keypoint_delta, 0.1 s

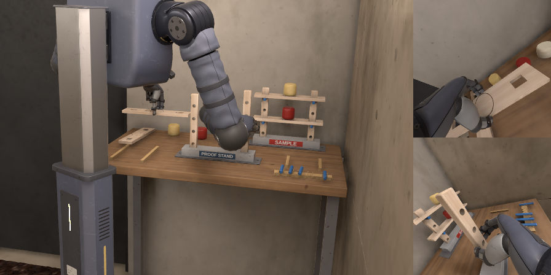R 163 453 1844, 19 49 85, 98 -2 -21, 22, tips 15 27 124, 23 65 125, 5 65 125, -10 43 56, -22 42 51. L -195 452 2093, 0 100 0, -22 0 -98, 52, tips 15 -13 124, 24 -80 125, 7 -80 125, -10 -43 56, -22 -42 51. Base. Camera 585, 1 26 97, 100 -3 0

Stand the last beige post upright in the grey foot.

R500506500514500496485501502t503527491i498485495m500486494r500500500l501499501 L500500500503499514497499486t502470493i499514498m500515496r500501500l501500500 B500500500
